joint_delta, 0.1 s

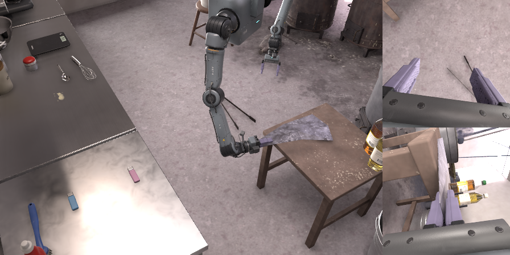R joints 8 26 -16 33 -69 55 58, 395 -246 533, 63 78 0, 0 0 100, 7. L joints 14 80 -105 110 11 -6 -161, 84 338 512, 15 -40 -90, -94 -34 0, 94. Torso joints 273. Base. Camera 882 -1543 1990, -44 55 -71, 80 60 -3

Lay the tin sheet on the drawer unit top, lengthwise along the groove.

R500500502499499497499493 B500500500
